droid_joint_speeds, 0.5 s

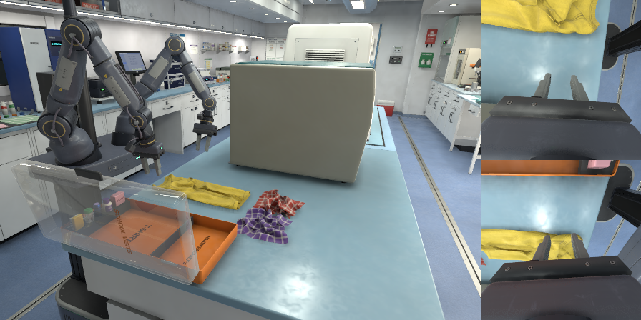R joints -34 36 -17 124 0 24 104, 352 -64 128, 0 17 -99, -100 -10 -2, 41. L joints 29 27 3 113 0 40 -117, 376 289 121, 0 -37 -93, -100 0 0, 39. Torso joints 596. Base. Camera 1073 -946 579, -35 87 -34, 93 38 2

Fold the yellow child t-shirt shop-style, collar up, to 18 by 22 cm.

[-0.03, -0.04, -0.04, 0.11, 0.07, -0.07, 0.10, 0.63, 0.00, 0.00, 0.00, 0.00, 0.00, 0.00, 0.00, 0.64, 0.000, 0.000, 0.000, 0.000]
